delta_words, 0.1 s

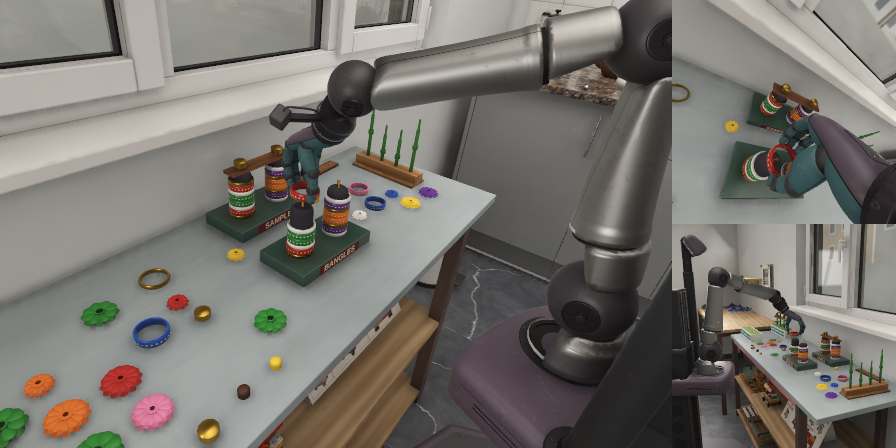R -34 363 697, 0 100 0, -53 0 85, 50, tips 15 13 125, 21 76 125, 4 79 126, -12 73 121, -28 73 109. Base. Camera 536, 4 53 85, 100 -8 0

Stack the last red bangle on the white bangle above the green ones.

R left 3 down 19 away 1 close 15t500504500i500497499m500499499r500499500l500501500
